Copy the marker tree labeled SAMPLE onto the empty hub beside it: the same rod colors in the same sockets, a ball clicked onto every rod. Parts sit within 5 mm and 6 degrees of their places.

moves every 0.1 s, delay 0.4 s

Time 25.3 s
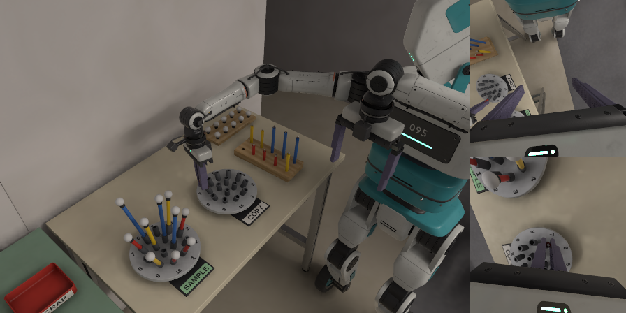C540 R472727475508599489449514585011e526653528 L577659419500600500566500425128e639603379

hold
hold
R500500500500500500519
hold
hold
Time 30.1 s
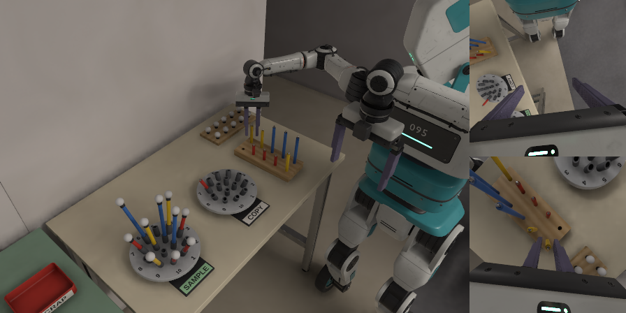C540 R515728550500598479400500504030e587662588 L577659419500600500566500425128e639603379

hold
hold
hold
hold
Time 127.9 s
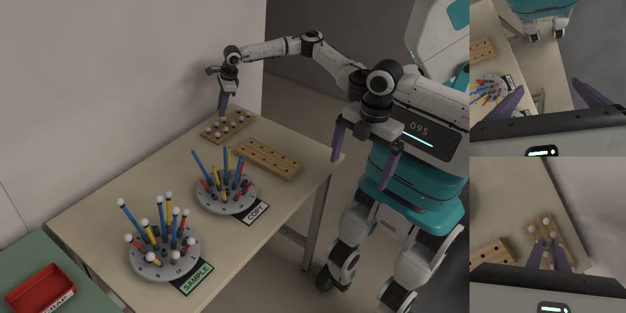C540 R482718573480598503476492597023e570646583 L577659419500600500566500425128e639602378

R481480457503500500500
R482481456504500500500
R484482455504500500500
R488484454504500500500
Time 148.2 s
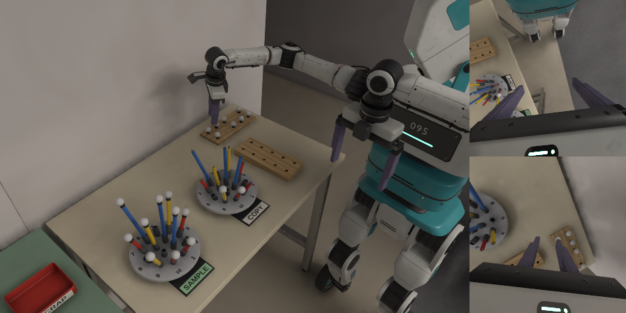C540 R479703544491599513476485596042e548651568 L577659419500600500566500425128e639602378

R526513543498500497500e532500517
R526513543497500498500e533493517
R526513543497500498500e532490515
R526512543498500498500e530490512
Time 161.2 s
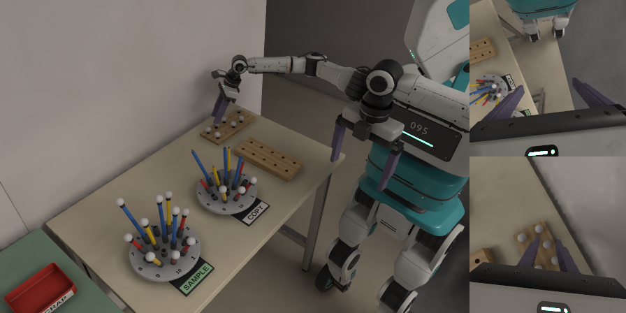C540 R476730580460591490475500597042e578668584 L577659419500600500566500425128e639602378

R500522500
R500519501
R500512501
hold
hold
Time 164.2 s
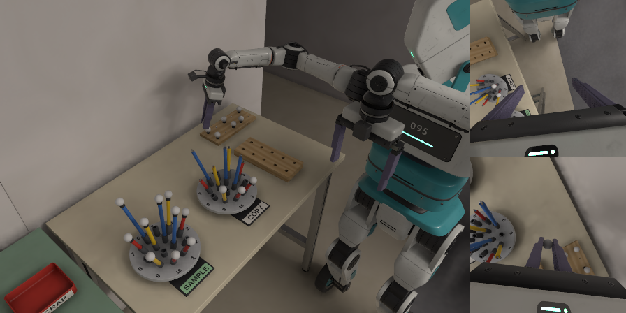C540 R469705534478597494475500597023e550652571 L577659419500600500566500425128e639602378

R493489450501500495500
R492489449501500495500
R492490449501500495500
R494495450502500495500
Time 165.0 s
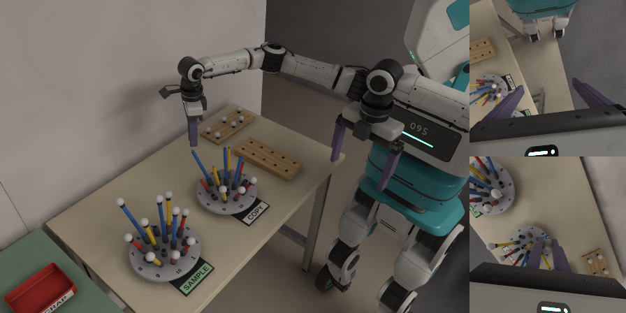C540 R463692490495600499475500597023e528636532 L577659419500600500566500425128e639603379

R514532501
R513528503
R510522502500500499500
R506512502
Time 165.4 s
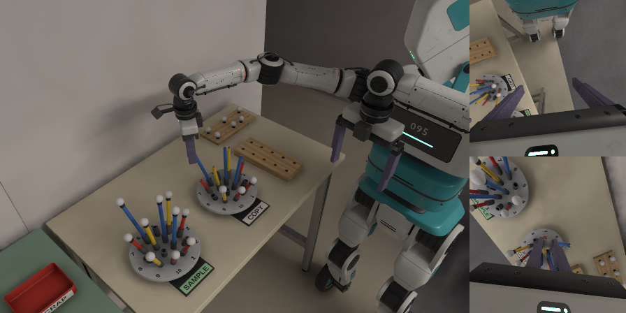C540 R465698474502600501475499597023e525637517 L577659419500600500566500425128e639603378

hold
R500500500
hold
R499501499
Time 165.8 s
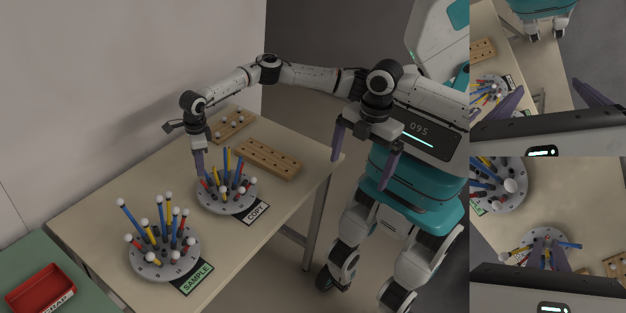C540 R471710475502600501475499597023e526642524 L577659419500600500566500425128e639603378

R493504498
R488508497
R489510497
R492510498
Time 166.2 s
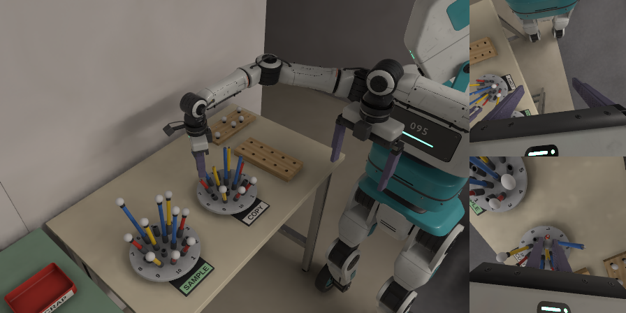C540 R471711475502600501475499597023e525642525 L577659419500600500566500425128e639603378

R497508500
R501505500
R503505501
R503505501
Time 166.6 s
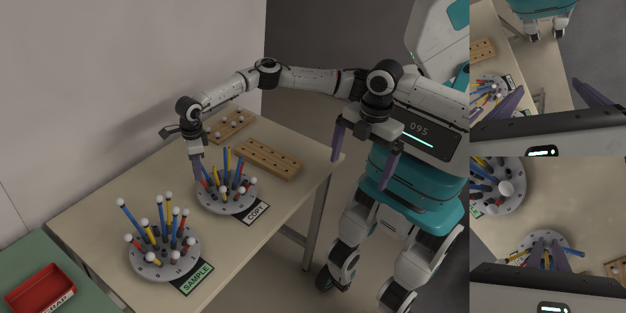C540 R467714474503600501475500597023e525644520 L577659419500600500566500425128e639603378

hold
R500501500
hold
hold
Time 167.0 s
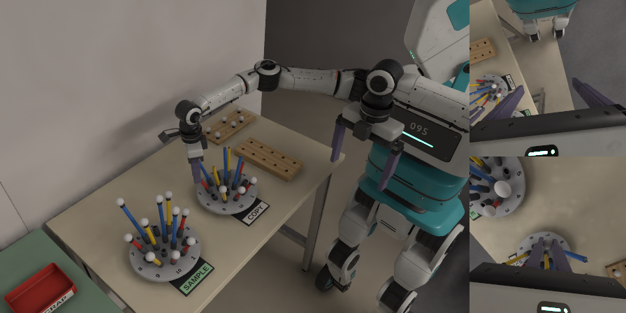C540 R467717474502600501475499597023e525645520 L577659419500600500566500425128e639603378

R502503500
R503506501
R503508502
R504510502500500499500
R504510502
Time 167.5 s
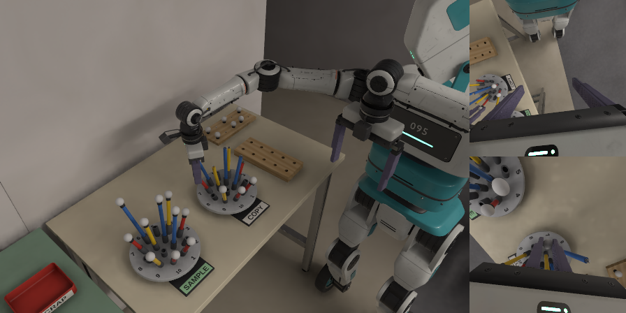C540 R467718474502600501475499597023e525645520 L577659419500600500566500425128e639603378

hold
hold
R502505502
R500501501500500498519
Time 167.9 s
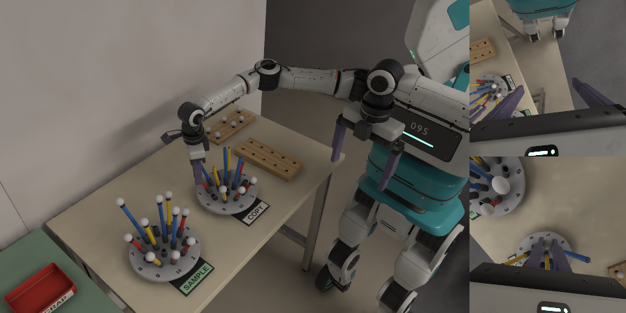C540 R468719474501600500476500597023e525645522 L577659419500600500566500425128e639603378

hold
hold
hold
hold
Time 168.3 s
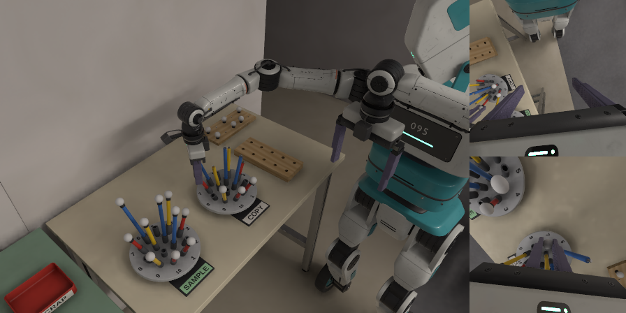C540 R468718474502600500476500597023e525645522 L577659419500600500566500425128e639603378

hold
R499497500
R495489499
R490479497
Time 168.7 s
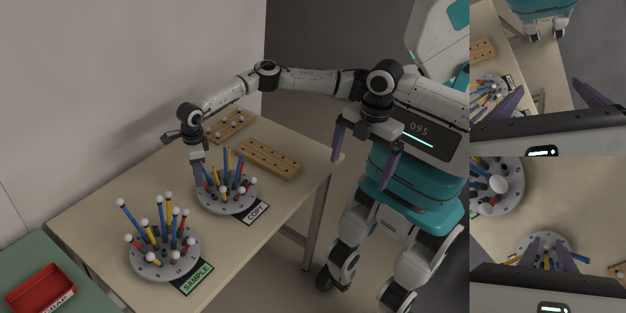C540 R468719474503600500475500597042e525646521 L577659419500600500566500425128e639603378

R486470497
R485464499
R489460509
R496461522501500501500
R508472536e505484539
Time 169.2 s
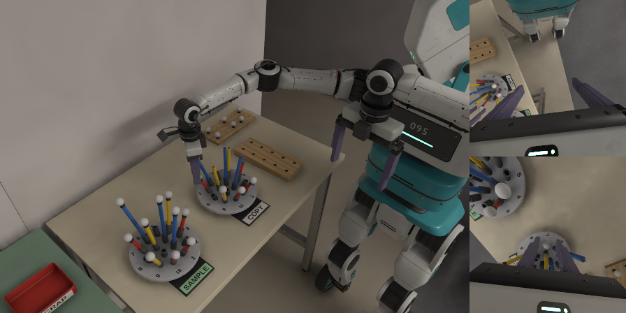C540 R465713474503600500476501597042e524643516 L577659419500600500566500425128e639603378

R518485545e509492558
R523494549e514499562
R523497549
R522500549500500500500
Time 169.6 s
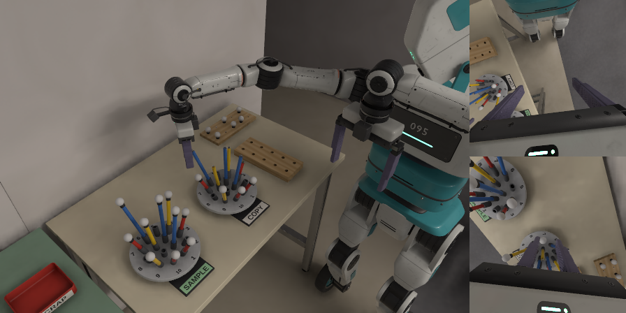C540 R461698478502600500476500597042e525638514 L577659419500600500566500425128e639603378

R520505549
R517511550
R514516549
R510522547
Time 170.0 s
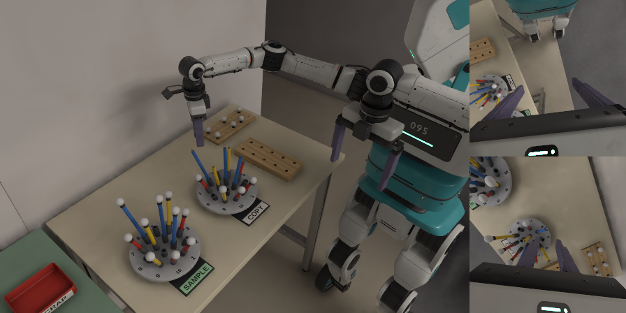C540 R470693499501600501476500597042e530637540 L577659419500600500566500425128e639602378

R506526546500500500500
R504530545
R503532544500500500500
R502532543
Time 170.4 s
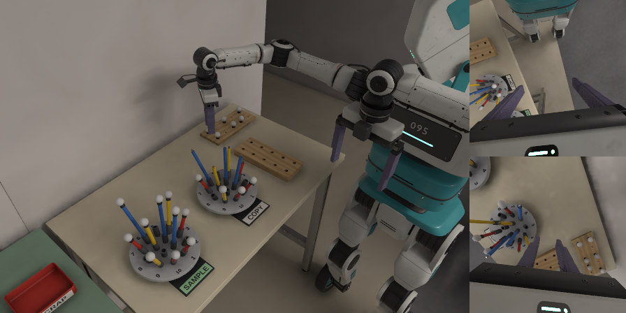C540 R477697520501600501476500597042e540644558 L577659419500600500566500425128e639602378

R501532542
R501531542
R502530539500500501500
R501527526e507508504
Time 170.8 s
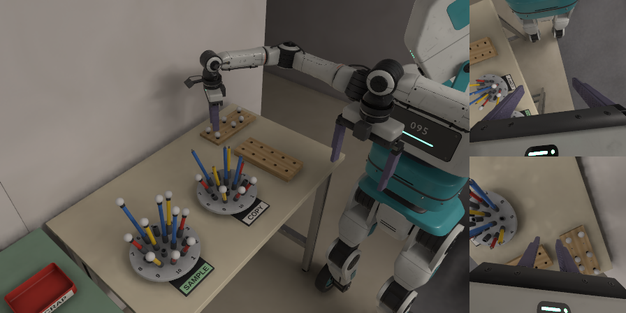C540 R479710540501600500475500597042e548650568 L577659419500600500566500425128e639602378

R501522514e502506502
R499512504
hold
R500500500
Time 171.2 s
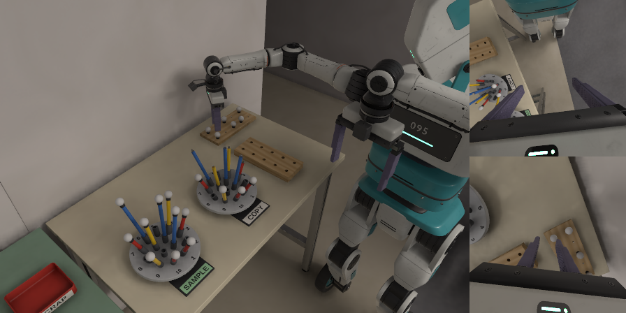C540 R480724558501600500475500597042e553653573 L577659419500600500566500425128e639602378

hold
R500502500
R500510500
R500518500
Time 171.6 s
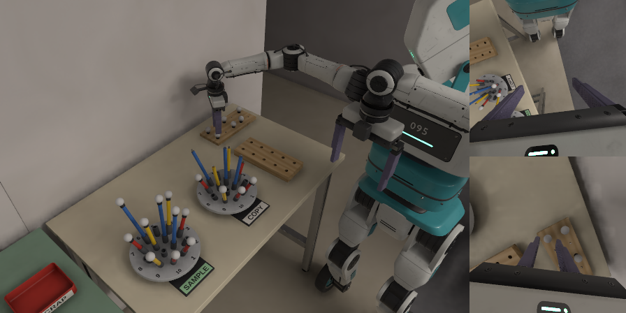C540 R480730561500600500475500597042e554655573 L577659419500600500566500425128e639602378

R500521500
R500519500
R500512500
hold
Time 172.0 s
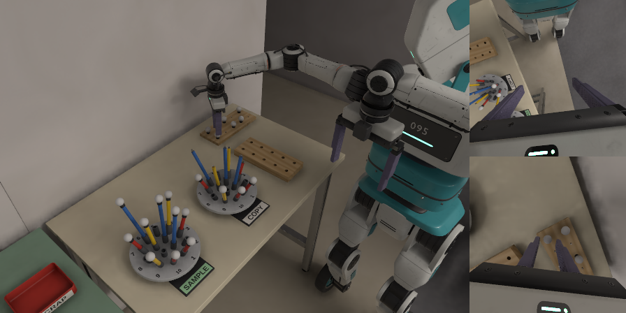C540 R480733562500600500475500597042e554655573 L577659419500600500566500425128e639602378

R500500500
R500499500500500500460
R500500500500500500460
R500500500500500500460
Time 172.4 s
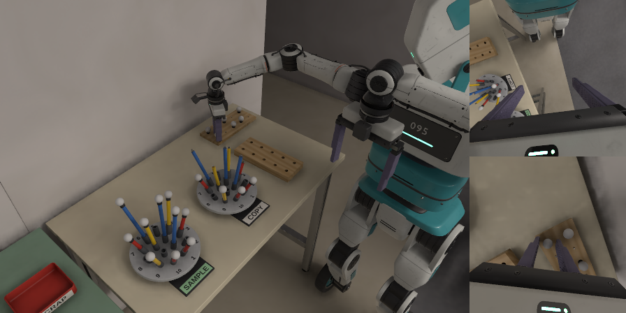C540 R480739562500600500475500597042e552654572 L577659419500600500566500425128e639602378

R500500500500500500465
hold
hold
hold
hold
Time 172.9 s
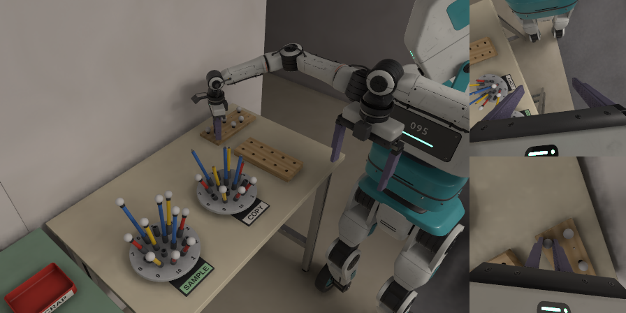C540 R480739562500600500475500597024e552654572 L577659419500600500566500425128e639602378

R500489500
R499478497
R497473484500499499500
R494473471500497498500
R490475461500495497500
R489479456500495497500
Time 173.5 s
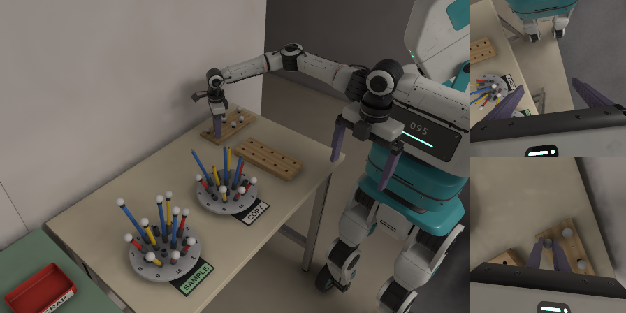C540 R480736561500600500475500597023e553654572 L577659419500600500566500425128e639602378

R490482454500495497500
R491482454499495497500
R493481453499495497500
R496481453499495497500e483485474
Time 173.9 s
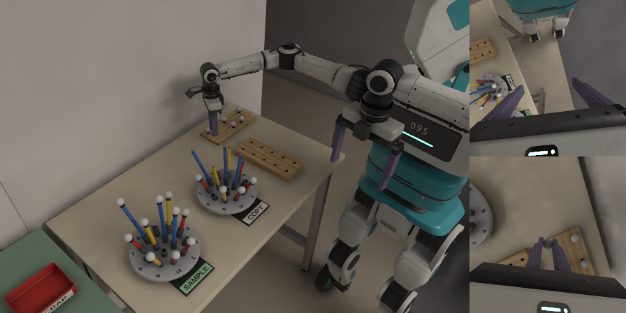C540 R476725548503600500470501595023e548652569 L577659419500600500566500425128e639602378

R499481453500495498500
R501480453500495498500
R505481454500494497500
R507481454499494497500
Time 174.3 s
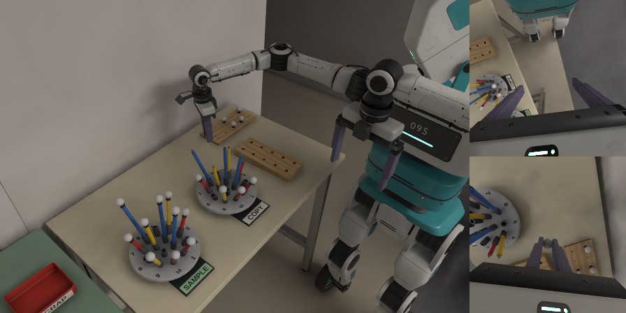C540 R473716525508600500462503593023e537645555 L577659419500600500566500425128e639602378

R509481454499495497500
R511481454499495497500
R511482456500495497500
R511485460500496497500
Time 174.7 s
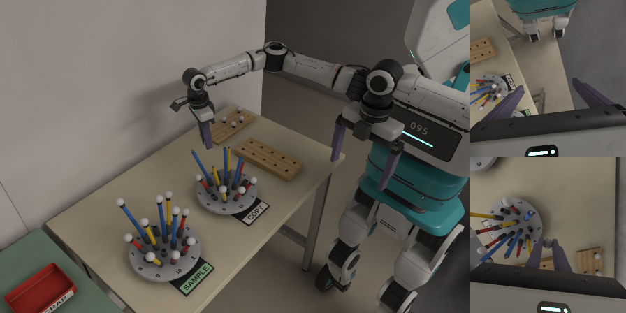C540 R475708507511599501456504590023e533641546 L577659419500600500566500425128e639602378

R509495470499497498500
R507505483499498499500
R504506493
R501503498
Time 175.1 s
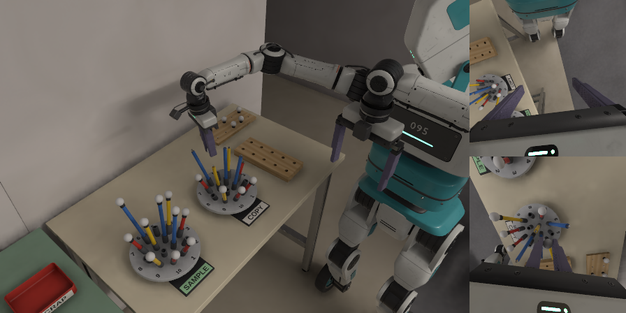C540 R479700488515599502449506586023e529637535 L577659419500600500566500425128e639602378

hold
hold
R496503498
R493505496
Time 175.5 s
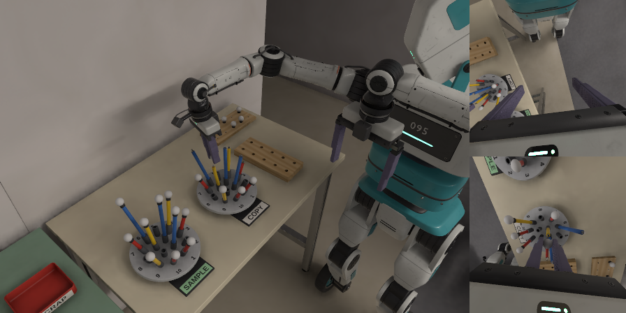C540 R482701481516599501447508585023e527637530 L577659419500600500566500425128e639602378

R495506496
R498506498
R500505500e500497499
R501504500e500498500
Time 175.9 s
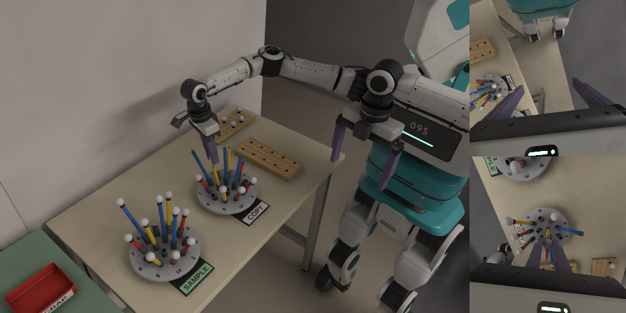C540 R481702480517599501448508585023e527637529 L577659419500600500566500425128e639602378

R501504500
R501505501
hold
hold
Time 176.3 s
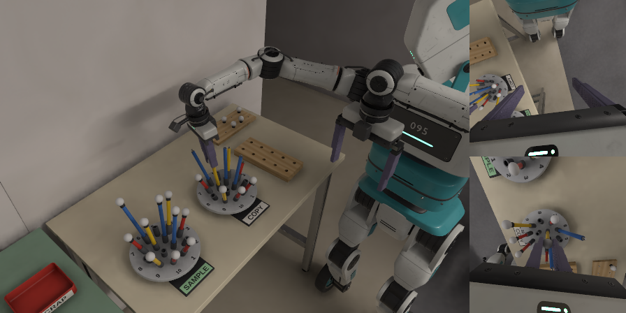C540 R480704479516599501447508585023e527637527 L577659419500600500566500425128e639602378

hold
R501504500501500500500
R501507500
R501508500
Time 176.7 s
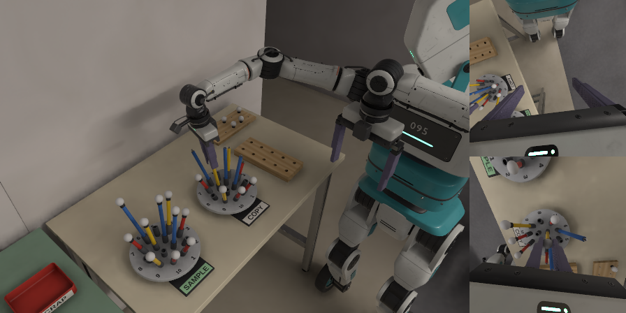C540 R480706480516599501447508585023e527638527 L577659419500600500566500425128e639602378

R501511501
R501511501
hold
R501510502
hold
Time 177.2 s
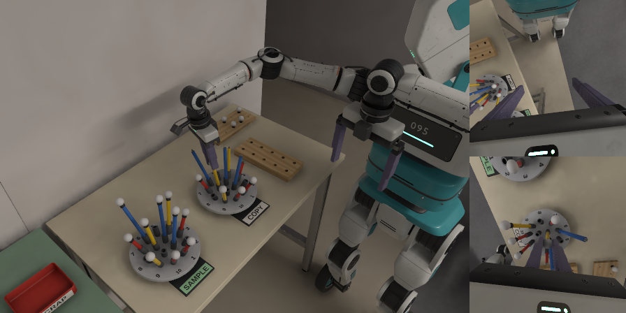C540 R481706479516599501447507585023e527638527 L577659419500600500566500425128e639602378

hold
R500505502
R499501502500500499519
hold
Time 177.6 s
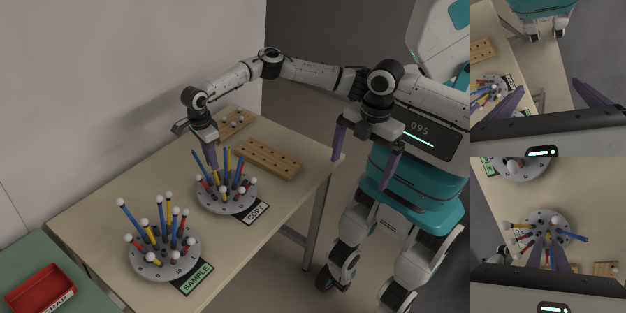C540 R481707479516599501447507585023e527638527 L577659419500600500566500425128e639602378

hold
R500501501501500500500
R500500500
hold
R500497500
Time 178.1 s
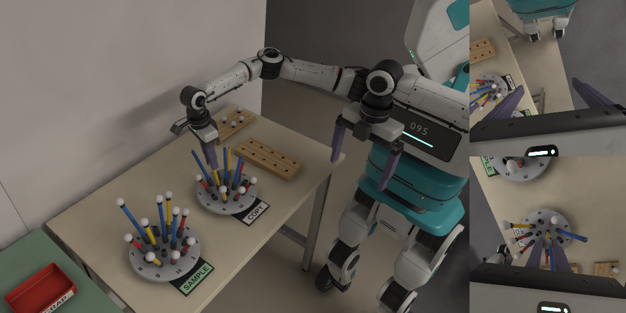C540 R481707479517599501448508585023e527638528 L577659419500600500566500425128e639603378

R498488500
R496478500
R494468500
R493463503
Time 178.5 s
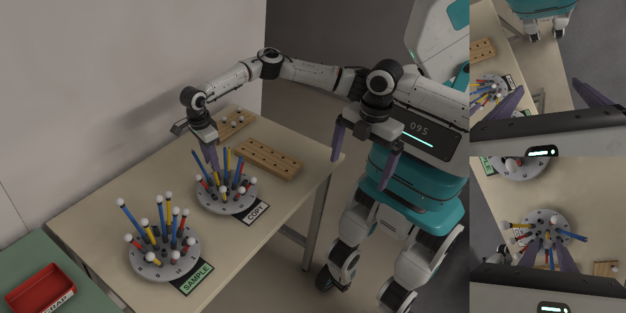C540 R481707479517599502448507585042e527638527 L577659419500600500566500425128e639602378

R492464515
R491471530501500500500
R492490543
R494508550502500500500
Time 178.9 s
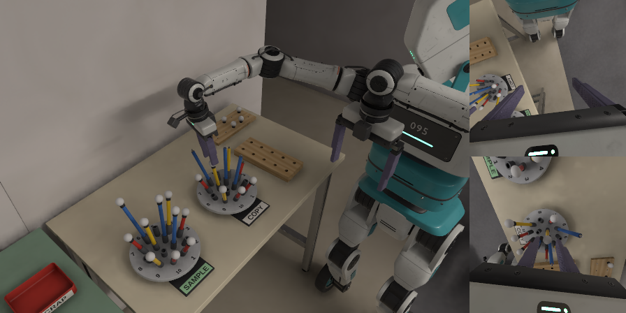C540 R479698480517599501448508585042e527635525 L577659419500600500566500425128e639602378

R496517551
R496518550
R496518551501499499500
R497519551502499499500e508507521
